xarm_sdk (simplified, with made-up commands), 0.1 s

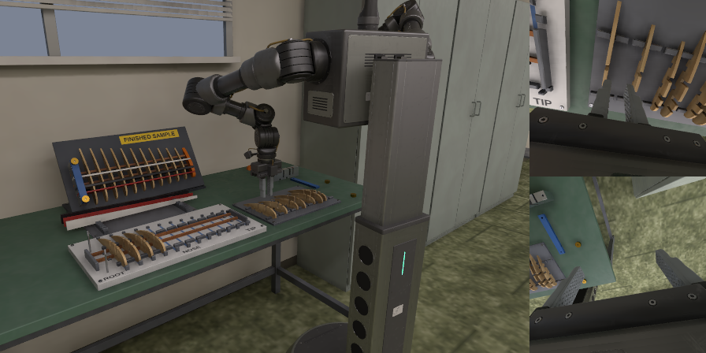R 493 -387 1138, 0 0 -100, 13 -99 0, 110. L 277 223 901, 0 0 -100, 14 -99 0, 21. Base. Camera -877 934 1383, 82 -50 -29, -52 -85 0
right.set_servo_cartesian([492.8, -386.5, 1138.3, 179.8, 0.0, 7.5])
right.set_gripper_position(850)
left.set_servo_cartesian([276.9, 222.6, 901.5, -179.9, 0.1, 8.2])
left.set_gripper_position(164)
base.move(0.0, 0.0, 0.0)

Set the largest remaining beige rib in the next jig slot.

right.set_servo_cartesian([492.5, -386.4, 1138.5, 179.9, 0.0, 7.5])
left.set_servo_cartesian([285.9, 163.7, 901.5, -179.9, 0.1, 8.2])
